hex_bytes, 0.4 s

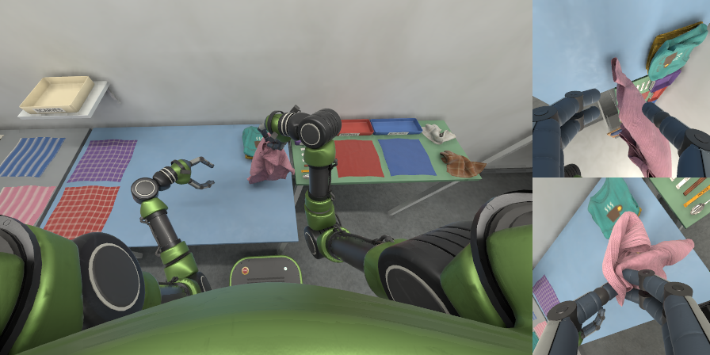R 11 494 409, -23 90 36, 81 38 -45, 0, tips 0 -7 142, 12 9 145, -12 8 145. L -229 662 374, 66 68 31, 6 -46 89, 49, tips 0 34 146, 12 -32 147, -12 -33 147. Base. Camera 1644, 0 88 48, 100 0 0

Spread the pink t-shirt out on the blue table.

8018037FC800800800FFF8008008008008008008008008007FF8098078008008009B7800800800800800800800800800800800800
